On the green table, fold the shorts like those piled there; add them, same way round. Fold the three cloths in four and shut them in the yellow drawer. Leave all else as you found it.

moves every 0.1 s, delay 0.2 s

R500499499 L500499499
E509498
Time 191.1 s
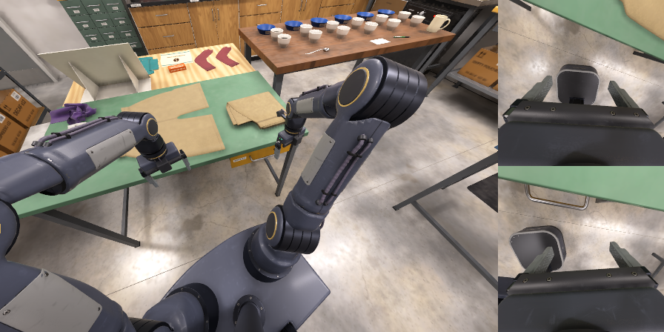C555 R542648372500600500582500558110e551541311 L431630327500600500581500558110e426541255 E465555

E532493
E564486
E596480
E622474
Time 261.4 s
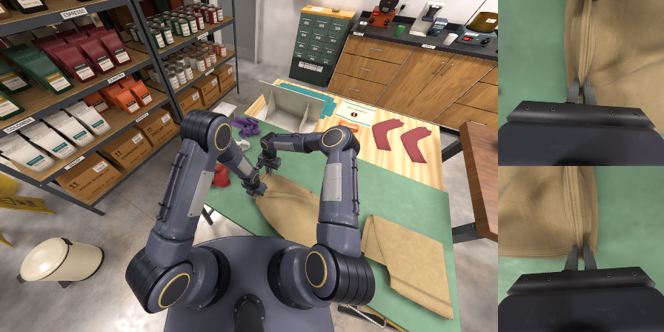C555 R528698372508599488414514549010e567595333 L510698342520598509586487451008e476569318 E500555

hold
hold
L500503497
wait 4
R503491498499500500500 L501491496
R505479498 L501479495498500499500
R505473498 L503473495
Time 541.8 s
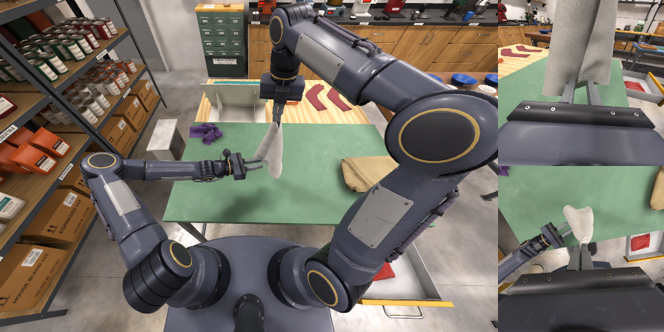C555 R521589354500600500599500488002e559538286 L513649356595514526526501404021e393604314 E500555

hold
hold
hold
hold
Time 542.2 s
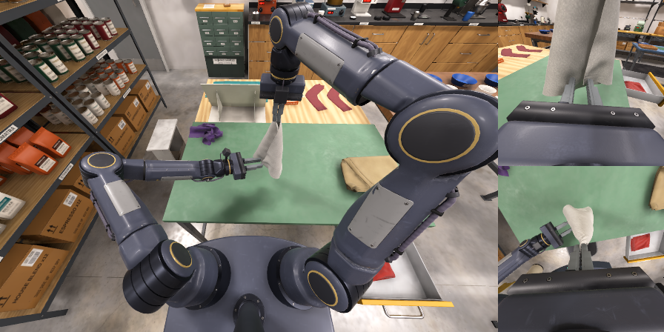C555 R521589354500600500599500488002e559538286 L513649356595514526526501404021e393604314 E500555

hold
hold
hold
L502499500e501506501
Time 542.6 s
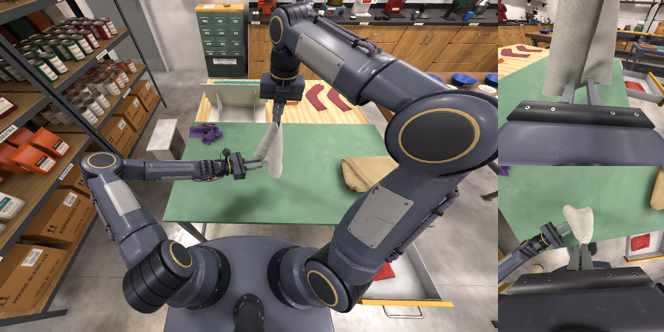C555 R521589354500600500599500488002e559538286 L513649356595514526526500404021e393604314 E500555

L504499500e500509501
L505499501e501508502
L506499501e502507503
L506499500e503508503
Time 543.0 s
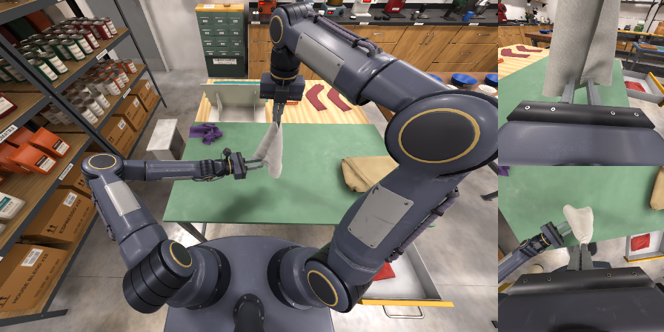C555 R521589354500600500599500488002e559538286 L514649356595514526526500404021e393606314 E500555

L505498500e502509502
L505499500e502508502
L505499500e502507502
L503499500e502502502
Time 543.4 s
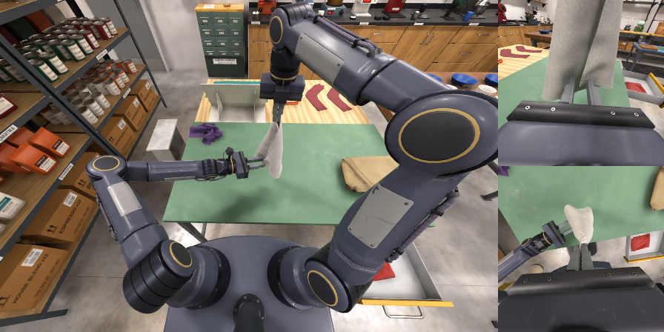C555 R521589354500600500599500488002e559538286 L516649357595514526526500404021e393610315 E500555

Le501499501
hold
hold
hold
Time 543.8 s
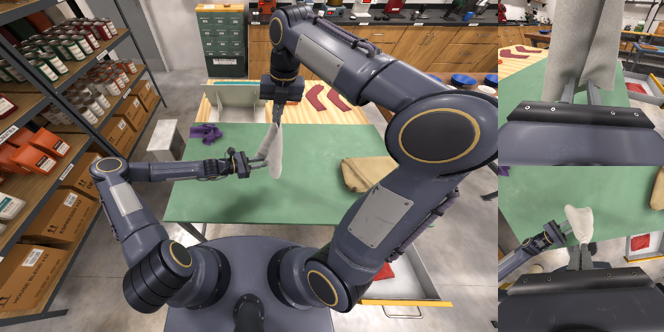C555 R521590354500600500599500488002e559538286 L517649357595514526526501404021e394612315 E500555

hold
hold
L502499500499500499491e501504501
L503498501499500499490e503506502
L503498501500500500490
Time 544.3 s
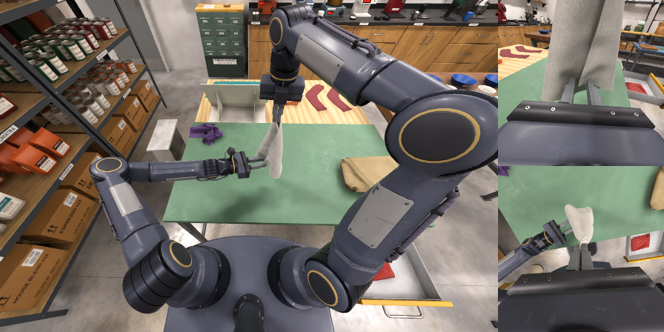C555 R521589354500600500599500488002e559538286 L517649358596514526526500404021e394612316 E500555

L502498499500500500493
L500499499500500500494
L500500499
L500500499500500500495
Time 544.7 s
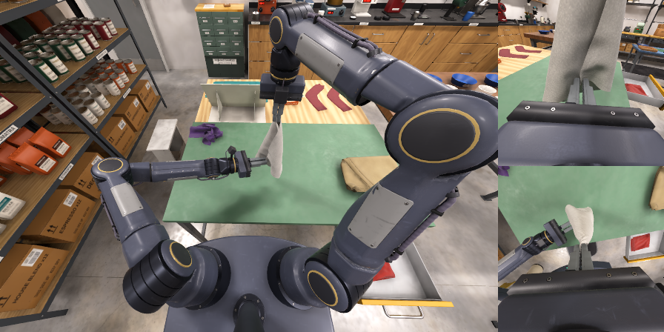C555 R521589354500600500599500488002e559538286 L518648358596514526526499404002e394613316 E500555

hold
hold
L501499499
hold
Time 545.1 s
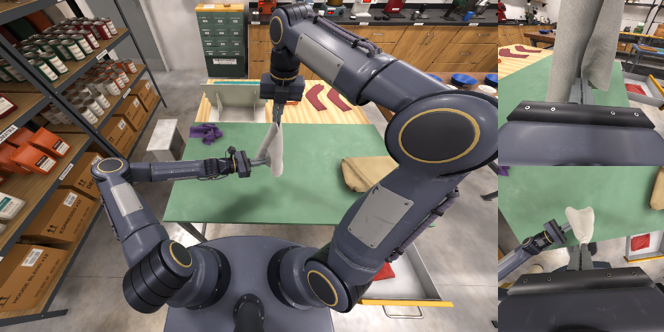C555 R521589354500600500599500488002e559538286 L518649358596514526526499404002e394612316 E500555

hold
hold
hold
hold
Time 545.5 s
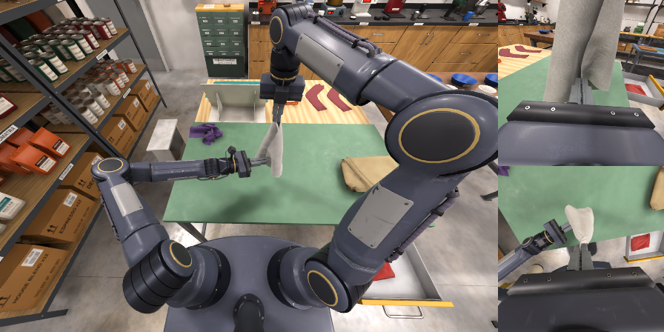C555 R521589354500600500599500488002e559538286 L518648358596514526526499404002e394612316 E500555

hold
hold
hold
hold
hold
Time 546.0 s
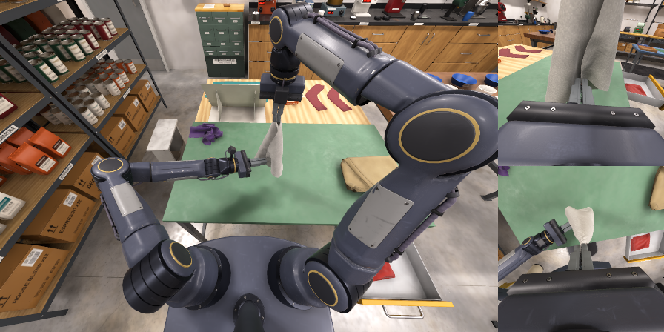C555 R521589354500600500599500488002e559538286 L518648358596514526526499404002e394612316 E500555

hold
hold
hold
R503500498499504502500 L496498498500501503500
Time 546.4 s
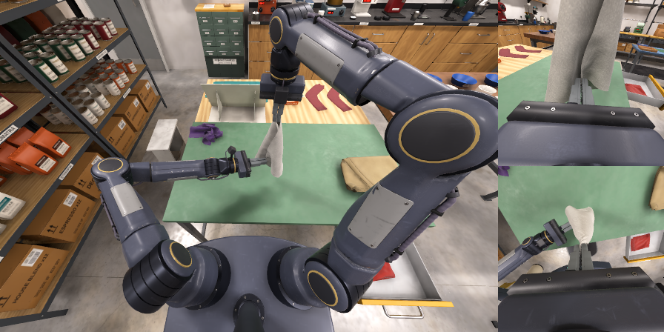C555 R521589354500600500599500488002e559538286 L518648358596514526526499404002e394612316 E500555

R506501498498507504500 L491495498500501507500
R508502498497508504500 L490495497499502509500
R508502497496509504500 L489495497499502509500
R507501498496509504500 L489495498499502509500
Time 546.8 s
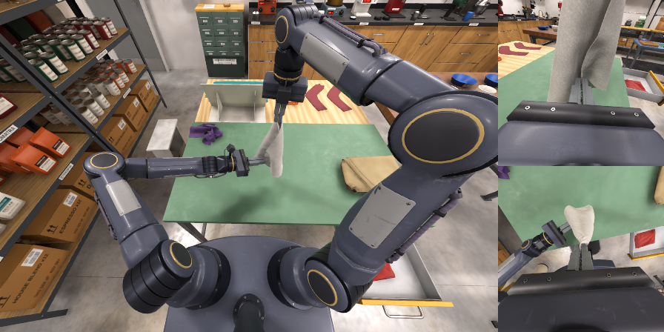C555 R522589354496600498598503482002e560538286 L515647358595520525525500403002e394605315 E500555

R507501498497508504500 L489495498499501508500
R507501498497509504500 L489494498499501508500
R507501498496509504500 L489494497499501508500
R507501498496509504500 L489494497499502509500
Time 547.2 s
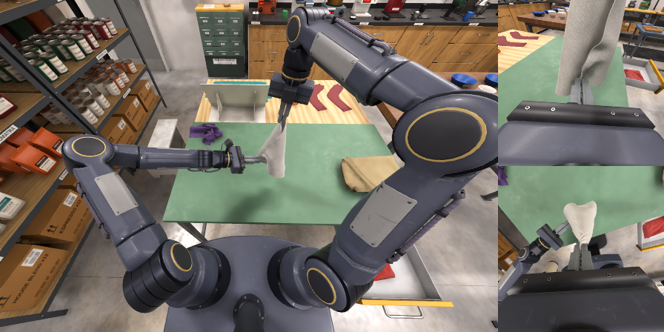C555 R525590354490599493595507469002e562538286 L510645357592532522523502403002e398585313 E500555

R507502498497509504500 L490494498499502509500
R507503498497508504500 L490494498499502508500
R506503498497508504500 L490494498499502508500
R505503498497509504500 L490494498499501509500
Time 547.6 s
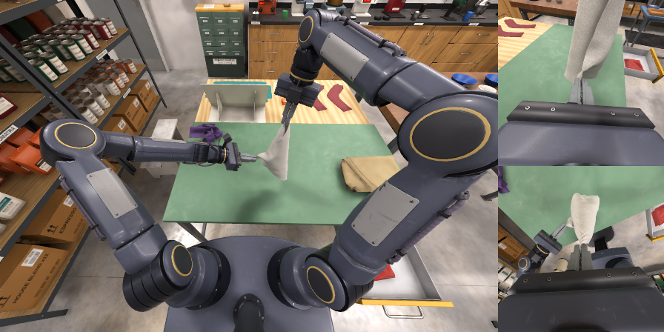C555 R528591353483598489589511456002e564538286 L505643356588544519520503402002e405569308 E500555

R506502498496509504500 L490493498500501509500
R506502498496508504500 L490493497500502508500
R506502498497509504500 L490493498499502508500
R505503498497509504500 L490493498499501508500
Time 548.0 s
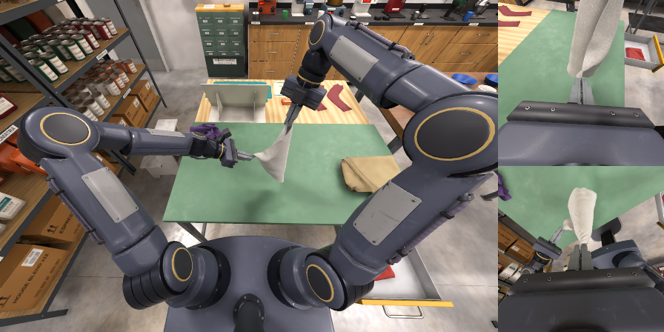C555 R531593353474596486581513443002e567539286 L500640356581557517517504402002e414556301 E500555

R505504498497508504500 L491493498499501508500
R505504498497508504500 L491492497499502509500
R505504498497509504500 L491491497499502509500
R504504498496509504500 L492491498499502508500
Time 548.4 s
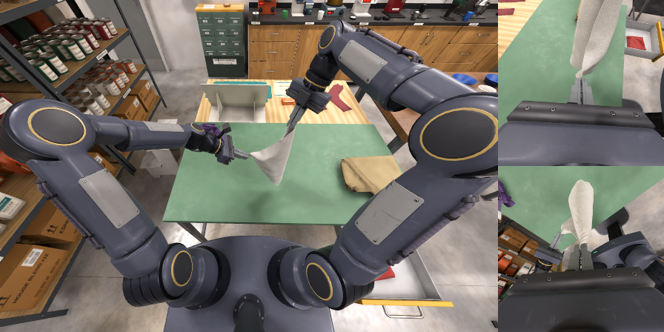C555 R533595353467593485572515432002e569539284 L496637355573567514515504401002e420548295 E500555

R503505498496509504500 L491491498499502508500
R504505498497508504500 L491492498499501509500
R504504498497508504500 L491492498499501509500
R504505498497509504500 L492491497499502508500
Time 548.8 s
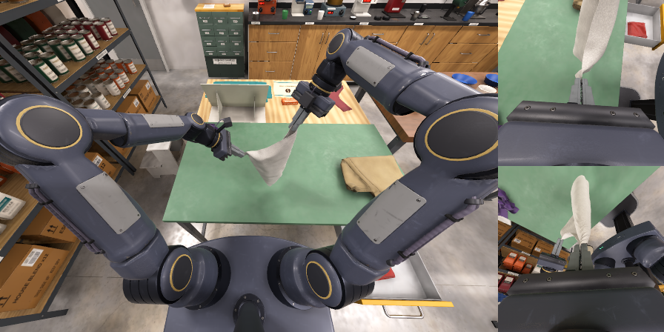C555 R535597353460590485563515423002e570539284 L492634355566575511512504401002e423545292 E500555

R503505499497509504500 L492490497499502508500
R502505498496509504500 L492490497499502508500
R502506498496508504500 L493490497499501508500
R502506498497508504500 L494490498499501508500
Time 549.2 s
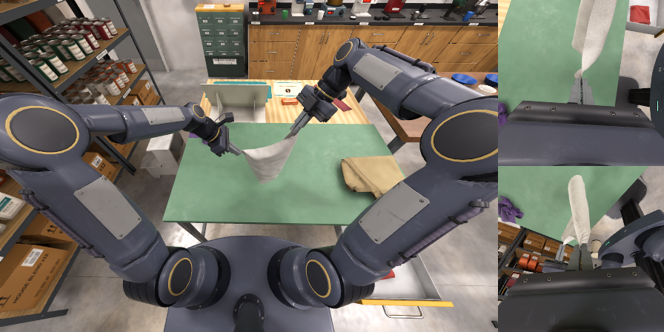C555 R536599352453587486551514415002e572539283 L488630354556583509510504401002e427542288 E500555

R501506498497509504500 L494490498499502509500
R501506498497509504500 L494489497499502509500
R502506499497509504500 L493490497499502508500
R502506499497508504500 L494490498499502508500
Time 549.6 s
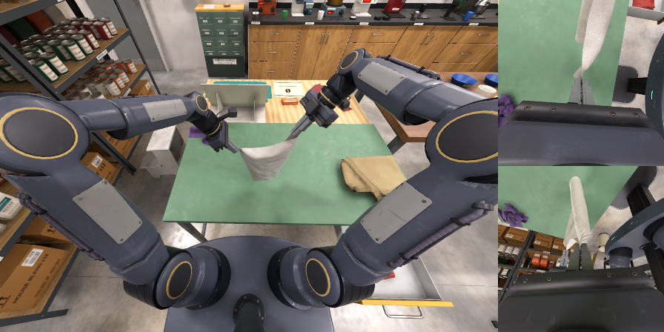C555 R537603352445583488537512408002e573539282 L485625353543590506507503400002e430539285 E500555

R501507498496508504500 L494489498499501509500
R500507498496509504500 L495489497499501508500
R499506498497509504500 L496489497500502508500
R498506498497508504500 L496489497499502508500
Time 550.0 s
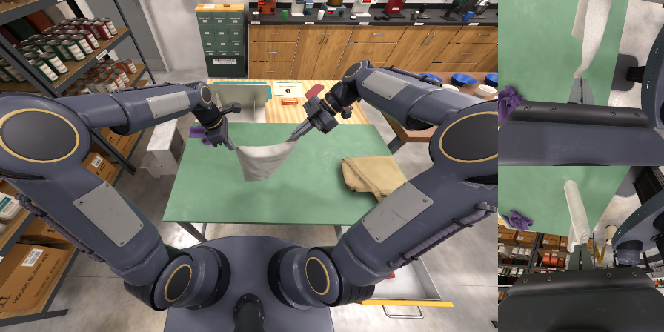C555 R537606352439579491526509404002e574539282 L483621353533594504505502400002e432538284 E500555

R499507499497508503500 L496489497499502508500
R499507499497509503500 L496489497499502508500
R499507498497509504500 L496489498499501509500
R499507498496508504500 L496489497499501509500
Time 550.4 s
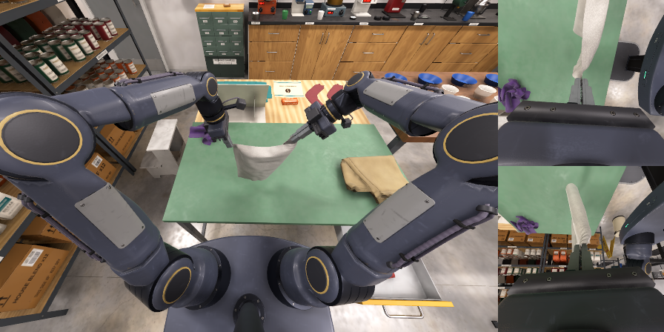C555 R537609352434575496511505401002e576539280 L481616352520598501502501400002e435538283 E500555

R499506498496508504500 L496490497499502508500
R499504499 L497493498
R499501498500502501500 L499498499500500501500
hold
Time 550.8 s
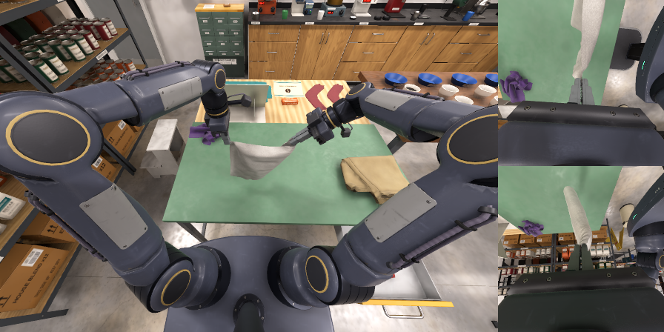C555 R537612352430571499501500400002e576539280 L480612351509600500500500400002e437537284 E500555

L500499499
hold
hold
R499499499
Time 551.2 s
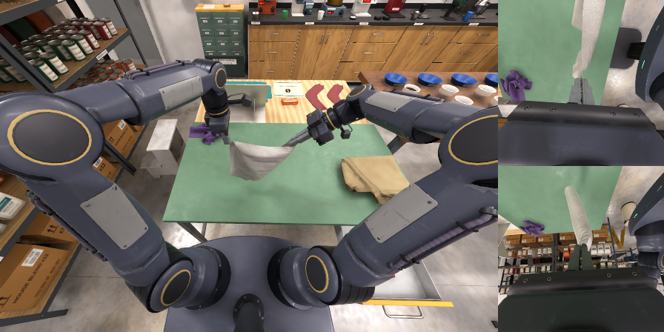C555 R537612352429571500500500400002e576539279 L480612352509600500500500400002e437537284 E500555

R498499499 L498499498
hold
L499500499
L500500499
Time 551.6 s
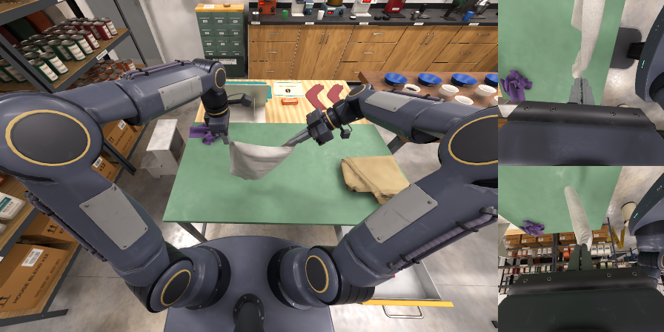C555 R536612352429571500500500400002e576539280 L479612351509600500500500400002e437537284 E500555

hold
hold
hold
hold
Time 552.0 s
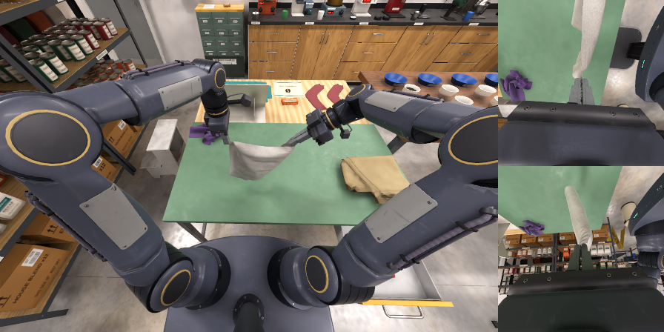C555 R536612352429571500500500400002e576539280 L479612351509600500500500400002e437537284 E500555

hold
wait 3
Re504502501
Re510504501
Re513505500
